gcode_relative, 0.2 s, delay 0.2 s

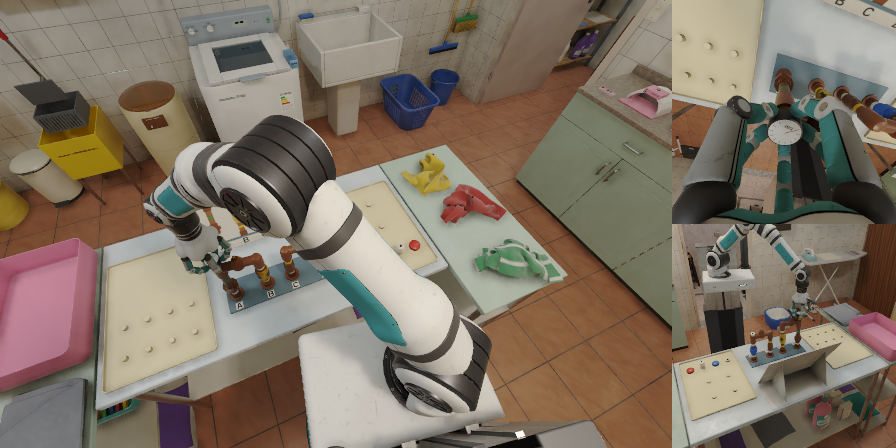R 446 433 261, 0 0 -100, -46 -89 0, 36, tips 0 -26 147, 25 -8 146, 16 21 147, -15 22 147, -24 -7 147. Base. Camera 12 175 977, 56 -12 -82, -20 -98 0

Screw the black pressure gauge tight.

G91 G1 X0.1 Y0.4 Z0.2 A-0.1 B0.0 C12.0 S39.6
M100 (thumb) 0.0 -1.2 0.3
